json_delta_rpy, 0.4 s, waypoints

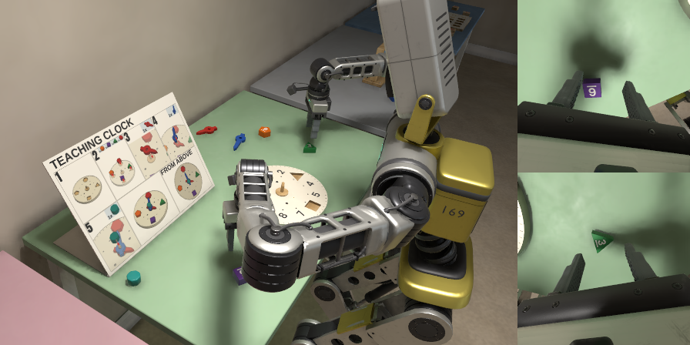R 345 -362 84, 0 0 -100, 45 -89 0, 62. L 353 204 70, 0 0 -100, -84 -55 0, 62. Base. Camera 117 924 845, 24 -77 -60, -93 -35 8

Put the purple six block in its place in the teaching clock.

{"right": {"position": {"x": -0.2, "y": -0.1, "z": 0.2}, "rotation": {"roll": -0.1, "pitch": 0.0, "yaw": 0.0}}, "left": {"position": {"x": -13.4, "y": 45.3, "z": -24.5}, "rotation": {"roll": 0.2, "pitch": 0.0, "yaw": 15.6}}}
